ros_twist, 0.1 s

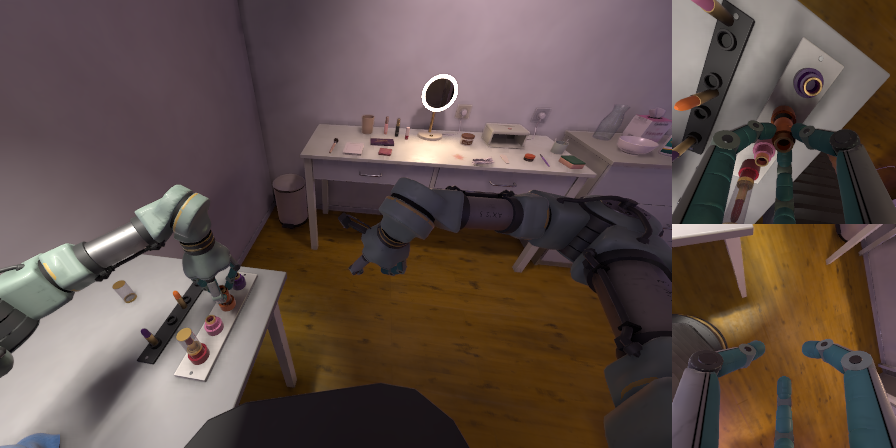R 490 -142 150, 39 7 -92, 43 -90 11, 49, tips 0 -33 146, 28 16 146, -28 17 146. L 515 214 74, 0 0 -100, 70 -71 0, 19, tips 0 17 145, 15 -9 146, -16 -8 146. Base. Camera 111 -11 586, 77 -10 -64, -13 -99 0

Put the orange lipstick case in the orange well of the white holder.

right_twist: {linear: {x: 0.000, y: 0.000, z: 0.000}, angular: {x: 0.00, y: 0.00, z: 0.00}}
right_gripper: {position: 0.049}
right_thumb: {thumb_x: 0.000, thumb_y: 0.000, thumb_z: 0.000}
right_index: {index_x: 0.000, index_y: 0.000, index_z: 0.000}
right_middle: {middle_x: 0.000, middle_y: 0.000, middle_z: 0.000}
left_twist: {linear: {x: 0.001, y: 0.001, z: -0.006}, angular: {x: 0.00, y: 0.00, z: 0.00}}
left_gripper: {position: 0.005}
left_thumb: {thumb_x: 0.000, thumb_y: 0.000, thumb_z: 0.000}
left_index: {index_x: 0.011, index_y: 0.002, index_z: 0.000}
left_middle: {middle_x: 0.000, middle_y: 0.000, middle_z: 0.000}
cmd_vel: {linear: {x: 0.000, y: 0.000}, angular: {z: 0.00}}
